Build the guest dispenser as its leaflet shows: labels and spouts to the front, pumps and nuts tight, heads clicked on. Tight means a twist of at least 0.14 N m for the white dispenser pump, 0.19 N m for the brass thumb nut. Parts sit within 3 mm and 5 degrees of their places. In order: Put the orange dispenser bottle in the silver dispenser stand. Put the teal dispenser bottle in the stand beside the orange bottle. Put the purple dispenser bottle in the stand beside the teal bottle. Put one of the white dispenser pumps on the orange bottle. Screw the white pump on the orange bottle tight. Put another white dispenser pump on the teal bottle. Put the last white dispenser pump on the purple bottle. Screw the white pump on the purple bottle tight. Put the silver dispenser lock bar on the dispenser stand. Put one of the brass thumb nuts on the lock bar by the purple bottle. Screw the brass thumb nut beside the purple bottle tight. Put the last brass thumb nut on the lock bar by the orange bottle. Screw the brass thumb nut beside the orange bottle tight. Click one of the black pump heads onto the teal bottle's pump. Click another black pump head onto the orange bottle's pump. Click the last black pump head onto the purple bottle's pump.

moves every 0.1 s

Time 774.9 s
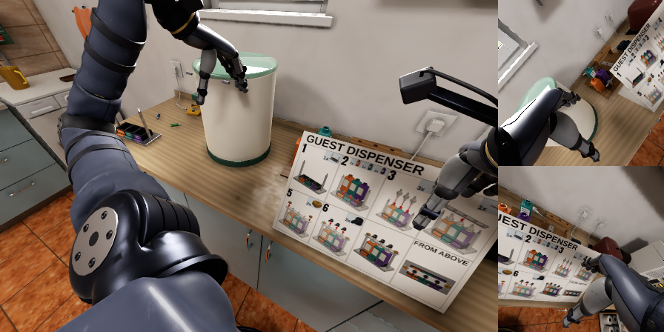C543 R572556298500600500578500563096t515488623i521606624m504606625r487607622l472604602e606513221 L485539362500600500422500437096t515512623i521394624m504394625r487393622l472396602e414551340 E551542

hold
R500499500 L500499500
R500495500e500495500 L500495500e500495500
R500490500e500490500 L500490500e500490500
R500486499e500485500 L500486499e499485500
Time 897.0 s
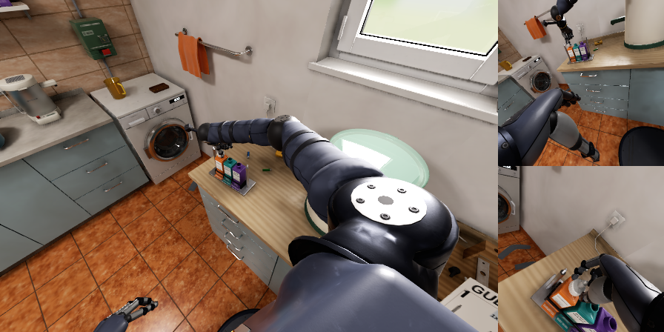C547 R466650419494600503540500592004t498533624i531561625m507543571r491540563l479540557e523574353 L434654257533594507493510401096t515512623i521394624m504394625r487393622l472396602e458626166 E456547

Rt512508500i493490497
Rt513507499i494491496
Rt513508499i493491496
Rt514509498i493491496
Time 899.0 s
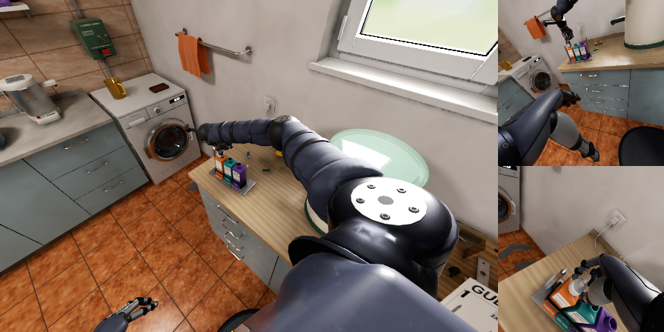C547 R466651419494600503540500592004t499534624i531561624m507543571r491540563l479540557e523574353 L434654257533594507493510401096t515512623i521394624m504394625r487393622l472396602e458626166 E456547

Rt512507500
Rt513507499i494490496
Rt513509498i493490496
Rt513510497i492490496
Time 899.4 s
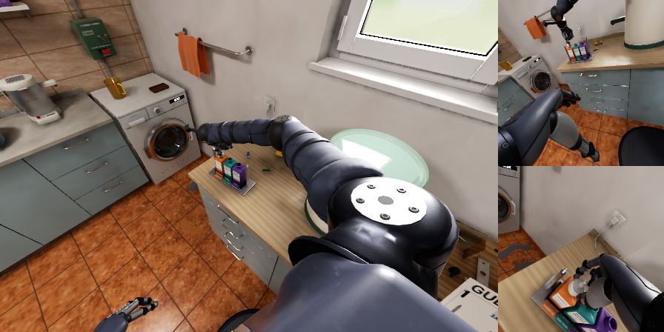C547 R466651419494600503540500592010t504528625i527564625m507543571r491540563l479540557e523574353 L434654257533594507493510401096t515512623i521394624m504394625r487393622l472396602e458626166 E456547

Rt513512496i492490496
Rt512513496i493489496
Rt511515496i494488496
Rt509516496
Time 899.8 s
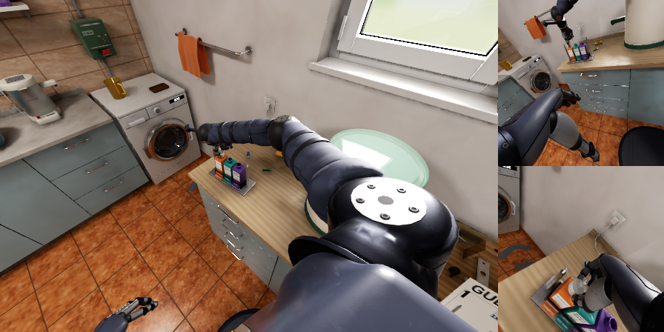C547 R466651419494600503540499592015t514525625i516566625m507543571r491540563l479540557e523574353 L434654257533594507493510401096t515512623i521394624m504394625r487393622l472396602e458626166 E456547

Rt503500499i497502500
Rt501497499i499506500
Rt499497499i500506500
Rt495498500i505503500
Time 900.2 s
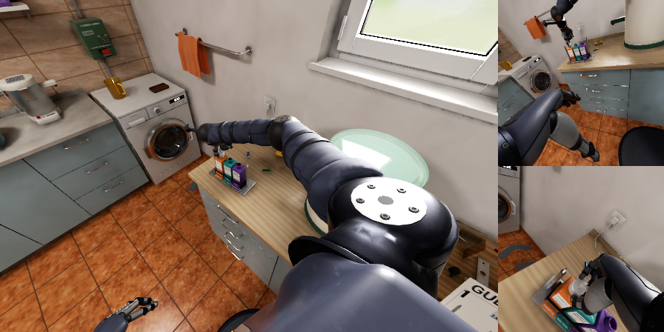C547 R466651419494600503540500592021t515522624i515572625m507543571r491540563l479540557e523574353 L434654257533594507493510401096t515512623i521394624m504394625r487393622l472396602e458626166 E456547

R500500500t488501500i512499500
Rt483506500i516494500
Rt485509500i514492500
Rt494510500i505491500
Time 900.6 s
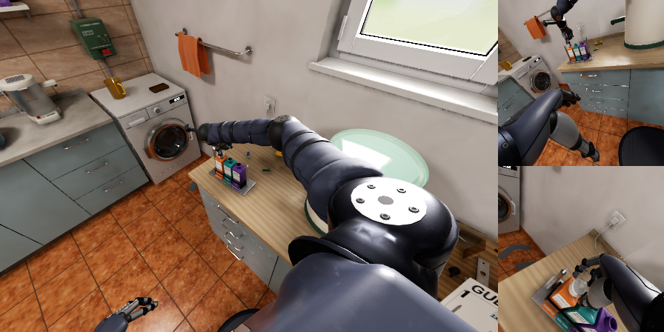C547 R466651419494600503540500592014t498526625i532567625m507543571r491540563l479540557e523574353 L434654257533594507493510401096t515512623i521394624m504394625r487393622l472396602e458626166 E456547

Rt504512499i497489498
Rt511514499i492486497
Rt512509500
Rt512507500i494490497
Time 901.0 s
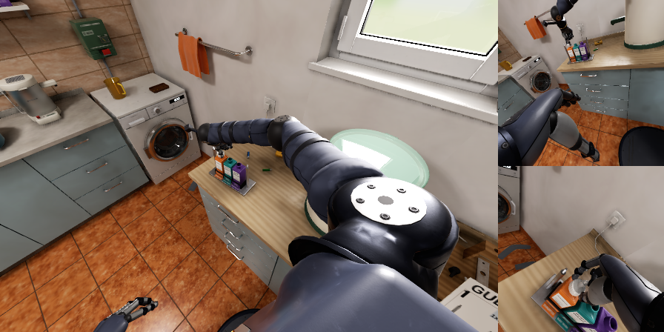C547 R466651419494600503540500592004t499533624i531561625m507543571r491540563l479540557e523574353 L434654257533594507493510401096t515512623i521394624m504394625r487393622l472396602e458626166 E456547

Rt512508499i493491496
Rt513509498i493491496
Rt513510497i492491496
Rt513511497i492490496
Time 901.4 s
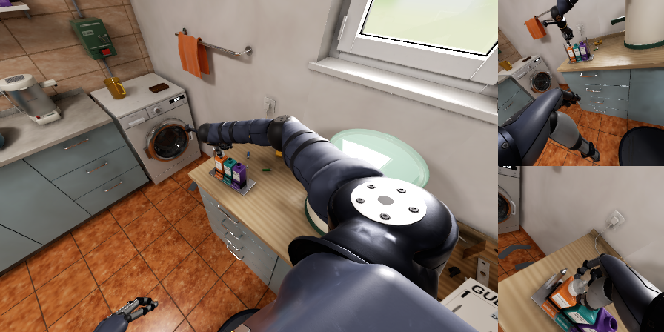C547 R466651419494600503540500592010t504529625i526564625m507543571r491540563l479540557e523574353 L434654257533594507493510401096t515512623i521394624m504394625r487393622l472396602e458626166 E456547

Rt513512496i493489496
Rt512514496i494488496
Rt511515495i496488496
Rt504501499i496502500
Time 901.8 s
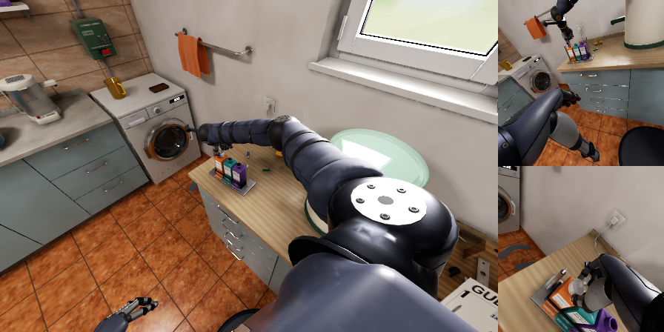C547 R466651419494600503540499592015t514525625i516567625m507543571r491540563l479540557e523574353 L434654257533594507493510401096t515512623i521394624m504394625r487393622l472396602e458626166 E456547

Rt501498499i498504500
Rt500496500i499505500
R500500500t498497500i503503500
Rt491500500i509501500
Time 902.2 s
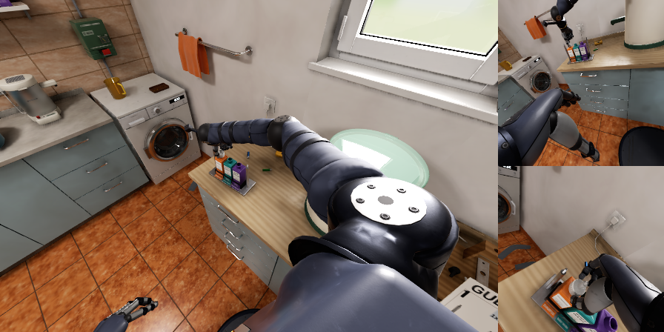C547 R466651419494600503540500592021t514521624i517572625m507543571r491540563l479540557e523574353 L434654257533594507493510401096t515512623i521394624m504394625r487393622l472396602e458626166 E456547

Rt485505500i515496500
Rt483508500i515492500
Rt490509500i509491500
Rt500511500i500490499
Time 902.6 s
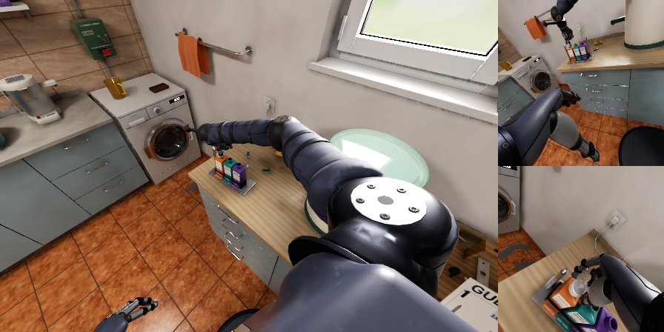C547 R466651419494600503540500592009t496529625i533564625m507543571r491540563l479540557e523574353 L434654257533594507493510401096t515512623i521394624m504394625r487393622l472396602e458626166 E456547

Rt509514499i494487497
Rt511514498i492487496
Rt512508500i493490497
Rt513507500
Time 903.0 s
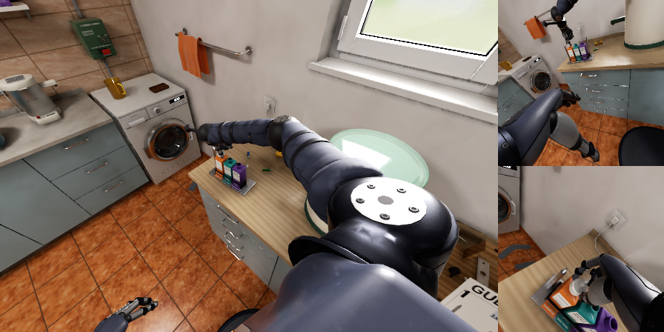C547 R466651419494600503540500592004t499533624i530561625m507543571r491540563l479540557e523574353 L434654257533594507493510401096t515512623i521394624m504394625r487393622l472396602e458626166 E456547

Rt513508499i493491496
Rt514509498i493491496
Rt513511497i492490496
Rt513512496i493490496
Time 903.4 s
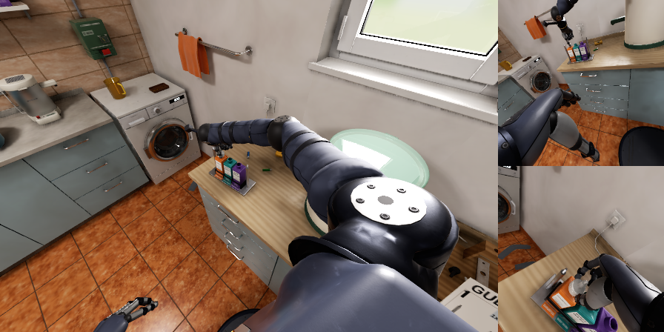C547 R466651419494600503540500592013t507527625i523565625m507543571r491540563l479540557e523574353 L434654257533594507493510401096t515512623i521394624m504394625r487393622l472396602e458626166 E456547

Rt512514496i493489496
Rt511515495i495488496
hold
Rt502499499i498503500
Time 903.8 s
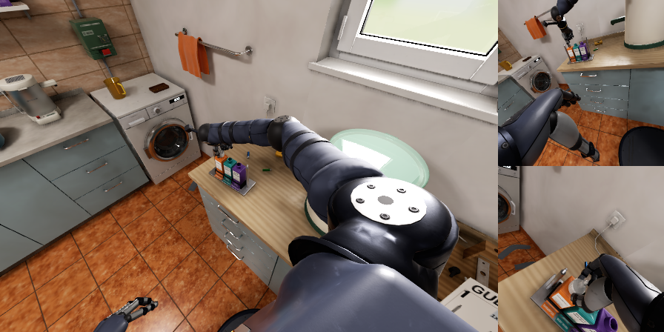C547 R466651419494600503540499592015t516525625i515567625m507543570r491540563l479540557e523574353 L434654257533594507493510401096t515512623i521394624m504394625r487393622l472396602e458626166 E456547

Rt500496499i499506500
Rt499496500i501505500
Rt493498500i506502500
Rt487502500i513498500
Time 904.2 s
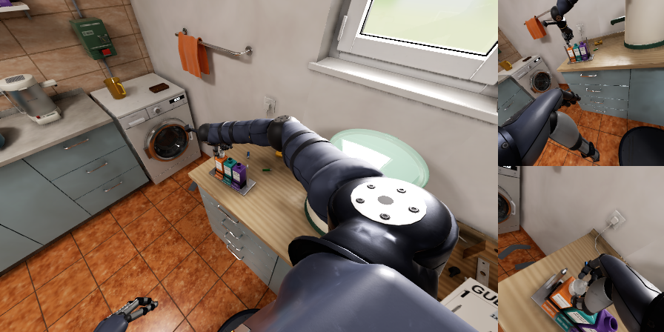C547 R466651419494600503540500592022t513521624i517572625m507543571r491540563l479540557e523574353 L434654257533594507493510401096t515512623i521394624m504394625r487393622l472396602e458626166 E456547

Rt483507500i516493500
Rt487509500i512491500
Rt496510500i504491499
Rt506513499i496489498
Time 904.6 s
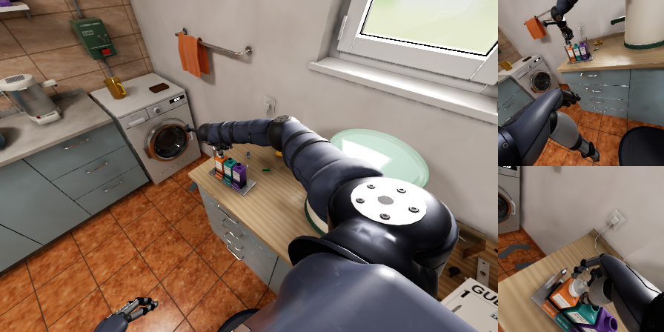C547 R466651419494600503540500592009t496530625i533563625m507543571r491540563l479540557e523574353 L434654257533594507493510401096t515512623i521394624m504394625r487393622l472396602e458626166 E456547

Rt511514499i492487497
Rt512509500
Rt512508500i493490497
Rt512508499
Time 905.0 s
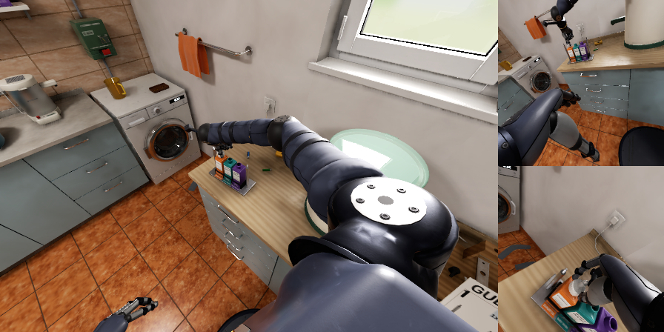C547 R466651419494600503540500592007t501531625i529562625m507543571r491540563l479540557e523574353 L434654257533594507493510401096t515512623i521394624m504394625r487393622l472396602e458626166 E456547

Rt513509498i493491496
Rt513510497i492491496
Rt514512496i492490495
Rt513513496i493489496
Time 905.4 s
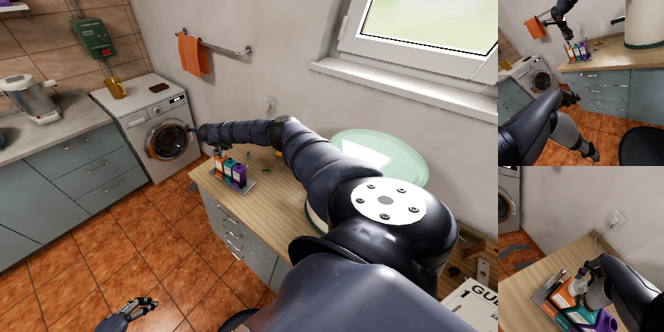C547 R466651419494600503540500592013t507526625i523565625m507543571r491540563l479540557e523574353 L434654257533594507493510401096t515512623i521394624m504394625r487393622l472396602e458626166 E456547

Rt512515496i495488496
Ri496488497
Rt503501499i496502500
Rt501498499i498505500
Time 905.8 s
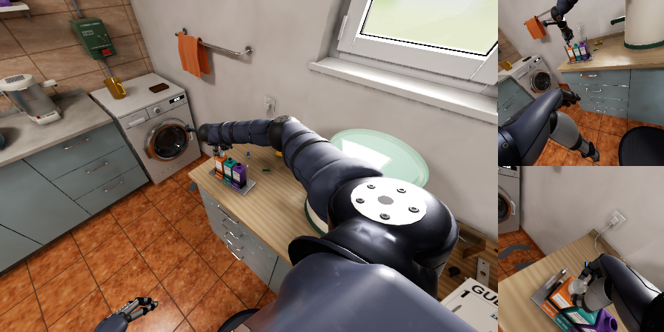C547 R466651419494600503540499592017t515524625i515569625m507543571r491540563l479540557e523574353 L434654257533594507493510401096t515512623i521394624m504394625r487393622l472396602e458626166 E456547

Rt500497499i499505500
Rt497498500i504503500
R500500500t490500500i511499500
Rt484505500i516495500
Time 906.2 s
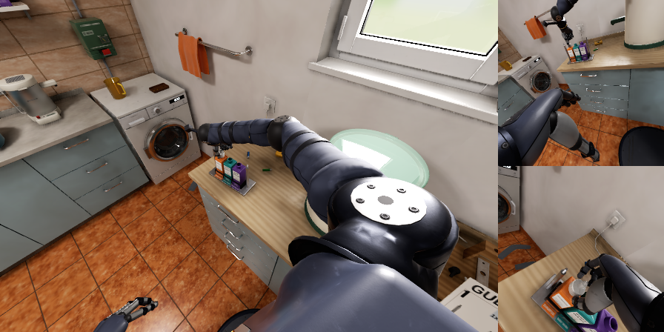C547 R466651419494600503540500592020t508522624i523571625m507543571r491540563l479540557e523574353 L434654257533594507493510401096t515512623i521394624m504394625r487393622l472396602e458626166 E456547

Rt484508500i514492500
Rt492509500i507492500
Rt502512499i498489498
Rt510514499i493487497
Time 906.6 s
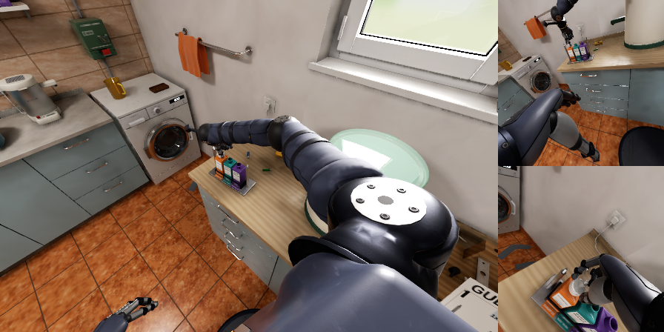C547 R466651419494600503540500592006t497532625i532562625m507543571r491540563l479540557e523574353 L434654257533594507493510401096t515512623i521394624m504394625r487393622l472396602e458626166 E456547

Rt511513498i493487496
R500500500t512508500i494490497
Rt512508499i493490496
Rt513508499
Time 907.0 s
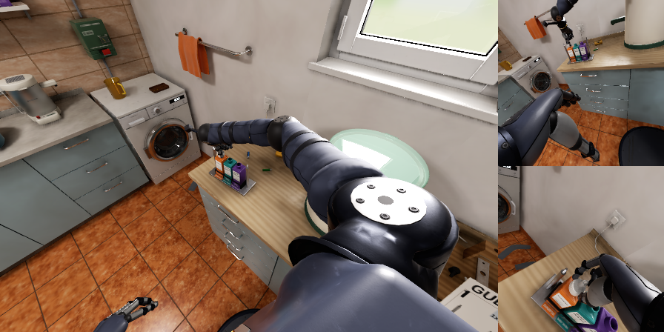C547 R466651419494600503540500592007t501531625i529562625m507543571r491540563l479540557e523574353 L434654257533594507493510401096t515512623i521394624m504394625r487393622l472396602e458626166 E456547

Rt513509498i492491496
Rt514511497i492491496
Rt514512496i492490496
Rt513514496i494489496
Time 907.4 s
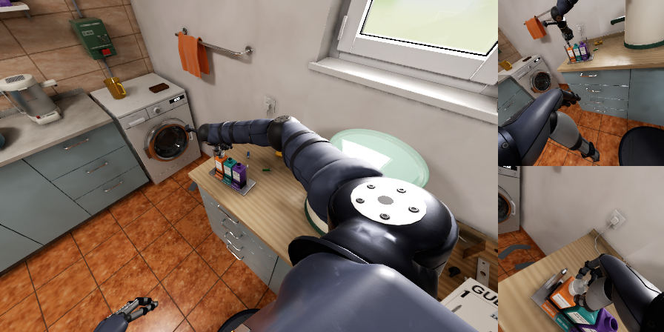C547 R466651419494600503540500592014t510526625i520566625m507543571r491540563l479540557e523574353 L434654257533594507493510401096t515512623i521394624m504394625r487393622l472396602e458626166 E456547

Ri495488496
Rt508516495
Rt502499499i498503500
Rt500496499i499506500
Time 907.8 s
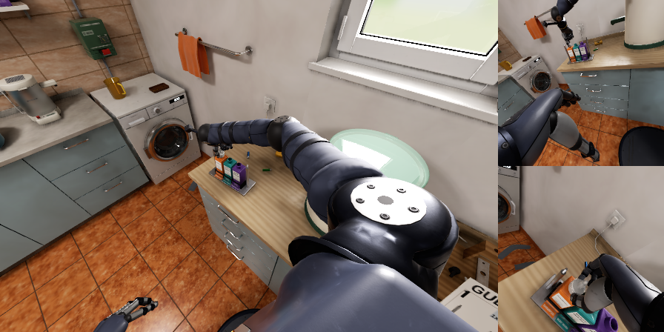C547 R466651419494600503540499592017t516524624i515569625m507543571r491540563l479540557e523574353 L434654257533594507493510401096t515512623i521394624m504394625r487393622l472396602e458626166 E456547

Rt497496499i501505500
Rt491499500i507502500
R500500500t485503500i514497500
Rt483508500i516492500
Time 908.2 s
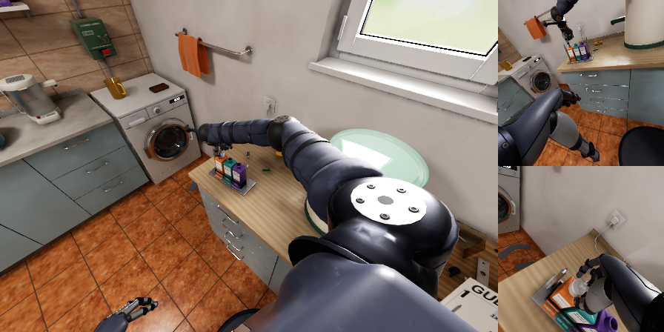C547 R466651419494600503540500592019t504523624i526571625m507543571r491540563l479540557e523574353 L434654257533594507493510401096t515512623i521394624m504394625r487393622l472396602e458626166 E456547

Rt489509500i511491500
Rt498511500i502490499
Rt508513500i495488498
Rt511514499i492487497
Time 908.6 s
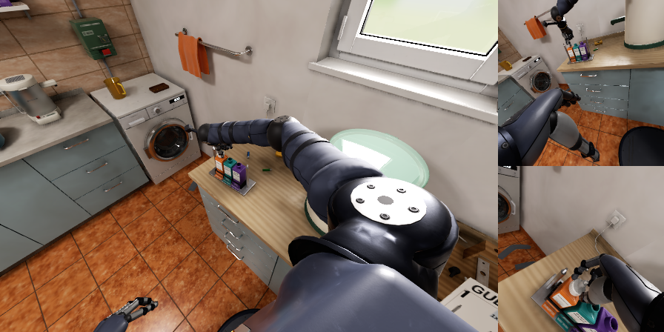C547 R466651419494600503540500592004t498533625i531561625m507543571r491540563l479540557e523574353 L434654257533594507493510401096t515512623i521394624m504394625r487393622l472396602e458626166 E456547

Rt512508500i493490497
Rt512508499
Rt513508499i494491496
Rt513509498i493491496
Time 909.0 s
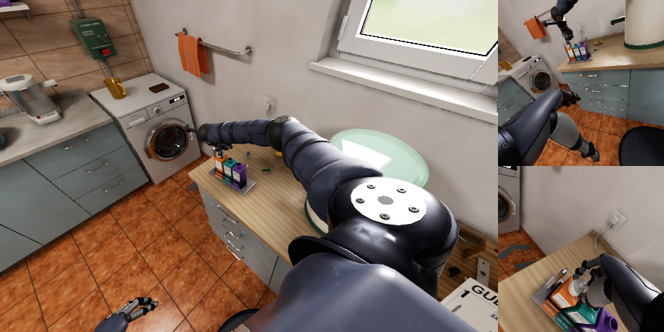C547 R466651419494600503540500592007t501530625i529562625m507543571r491540563l479540557e523574353 L434654257533594507493510401096t515512623i521394624m504394625r487393622l472396602e458626166 E456547

Rt513510497i492491496
Rt513512496i492490496
Rt513513496i493489496
Rt512515496i495488496
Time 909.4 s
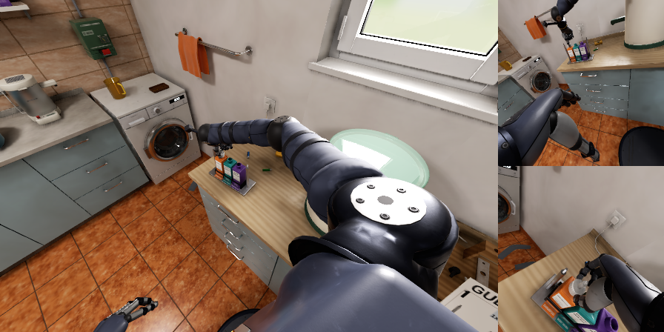C547 R466651419494600503540500592015t511525625i518567625m507543571r491540563l479540557e523574353 L434654257533594507493510401096t515512623i521394624m504394625r487393622l472396602e458626166 E456547

Rt510516496
Rt503500499i497502500
Rt501497499i498505500
Rt500497499i500505500
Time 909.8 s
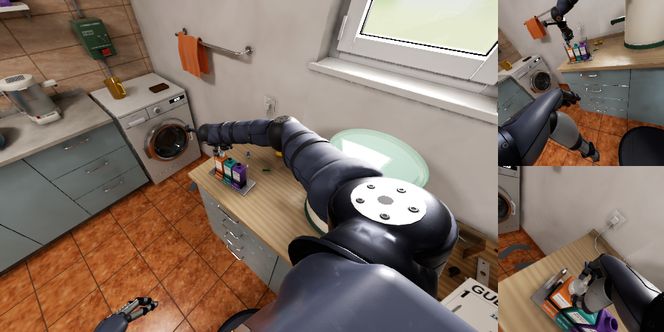C547 R466651419494600503540499592018t515523624i515570625m507543571r491540563l479540557e523574353 L434654257533594507493510401096t515512623i521394624m504394625r487393622l472396602e458626166 E456547

R500500500t495498500i505503500
Rt488501500i512499500
Rt483506500i515494500
Rt486509500i514492500
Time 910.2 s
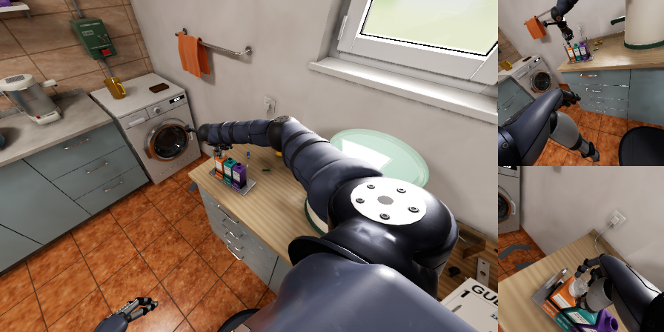C547 R466651419494600503540500592016t500525624i529569625m507543571r491540563l479540557e523574353 L434654257533594507493510401096t515512623i521394624m504394625r487393622l472396602e458626166 E456547

Rt494510500i506491499
Rt504512499i497489498
Rt510514499i492486497
Rt513509500
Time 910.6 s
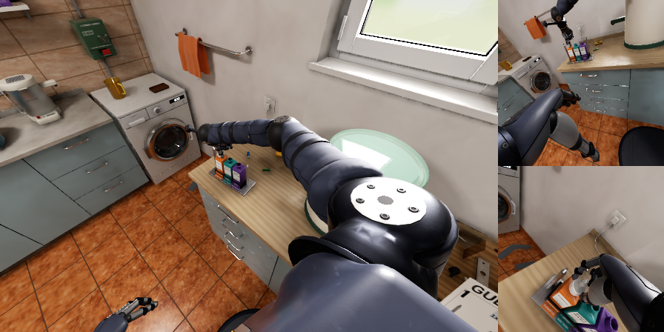C547 R466651419494600503540500592004t498533624i531561625m507543571r491540563l479540557e523574353 L434654257533594507493510401096t515512623i521394624m504394625r487393622l472396602e458626166 E456547

Ri494490497
Rt513508499i494491496
Rt512509498i492491496
Rt513510497i492491496
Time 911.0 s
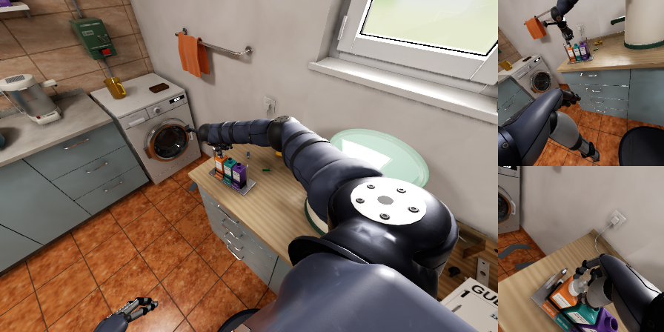C547 R466651419494600503540500592010t503529625i527564625m507543571r491540563l479540557e523574353 L434654257533594507493510401096t515512623i521394624m504394625r487393622l472396602e458626166 E456547

Rt513511497i492490496
Rt513513496i493489496
Rt512514496i494488496
Rt510515495i496488496
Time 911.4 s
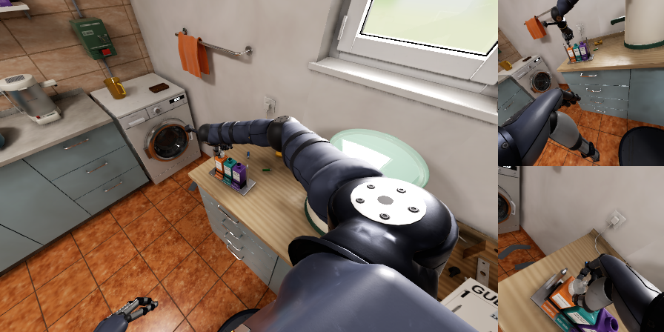C547 R466651419494600503540499592015t513525625i517567625m507543571r491540563l479540557e523574353 L434654257533594507493510401096t515512623i521394624m504394625r487393622l472396602e458626166 E456547

Rt503501499i496502500
Rt501498499i498504500
Rt500496499i499505500
R500500499t498497500i503504500
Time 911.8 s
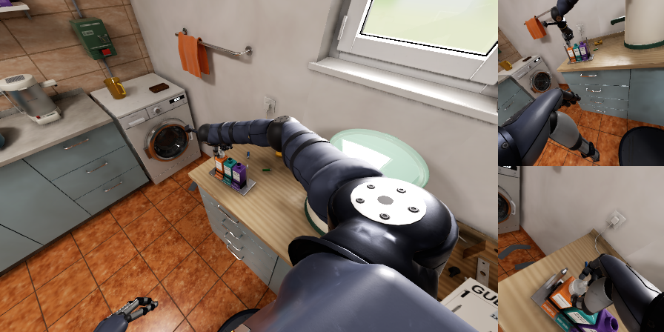C547 R466651419494600503540500592020t515522624i515571625m507543571r491540563l479540557e523574353 L434654257533594507493510401096t515512623i521394624m504394625r487393622l472396602e458626166 E456547

Rt491500500i509501500
Rt485505500i515496500
Rt484508500i515492500
R500500500t490509500i509491500
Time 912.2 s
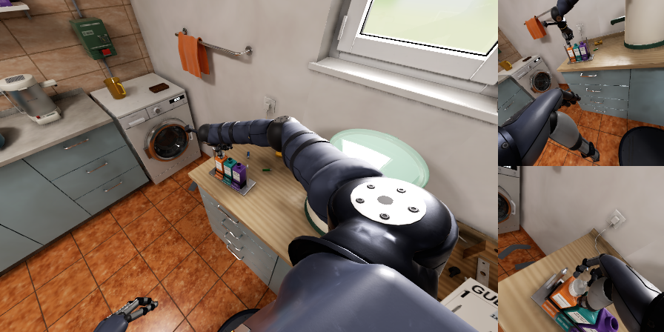C547 R466651419494600503540500592014t498526624i532567625m507543571r491540563l479540557e523574353 L434654257533594507493510401096t515512623i521394624m504394625r487393622l472396602e458626166 E456547

Rt500511500i500490499
Rt509514499i494487497
Rt511514499i492487496
Rt512508500i493490497
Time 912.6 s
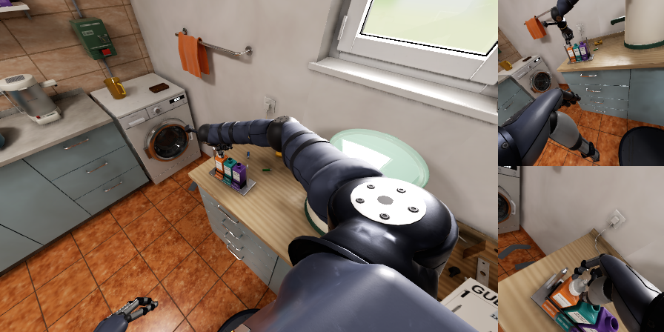C547 R466651419494600503540500592004t499534624i531561625m507543571r491540563l479540557e523574353 L434654257533594507493510401096t515512623i521394624m504394625r487393622l472396602e458626166 E456547

hold
Rt513508498i493491496
Rt513509498i492490496
Rt514510497i492490496
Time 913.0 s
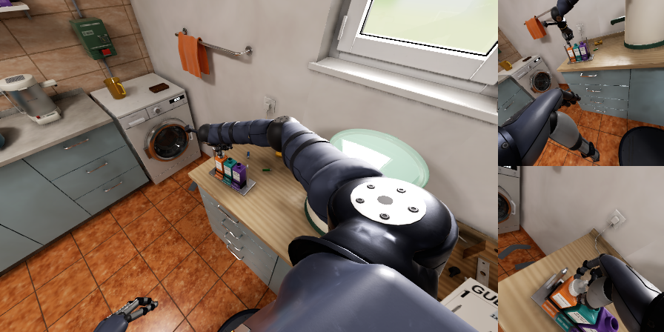C547 R466652419494600503540500592011t504528625i525564625m507543571r491540563l479540557e523574353 L434654257533594507493510401096t515512623i521394624m504394625r487393622l472396602e458626166 E456547

Rt514512496i493490496
Rt513514496i494489496
Rt511515495i495488496
hold
